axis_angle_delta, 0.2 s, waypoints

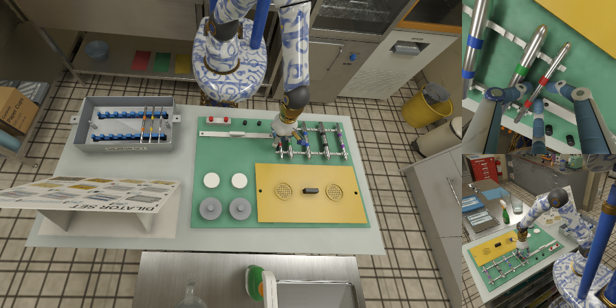R 409 241 29, -1 9 -100, 3 -100 -9, 27, tips 0 -22 147, 19 11 146, -19 10 146. Base. Camera 811 1 732, -42 7 -91, -2 100 8

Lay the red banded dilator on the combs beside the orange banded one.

position: 0.0 0.0 0.0; gripper: 1.9; thumb: 0.0 0.5 0.0; index: -0.4 -0.2 0.0; middle: 0.4 -0.1 0.0
base: 0.0 0.0 0.0
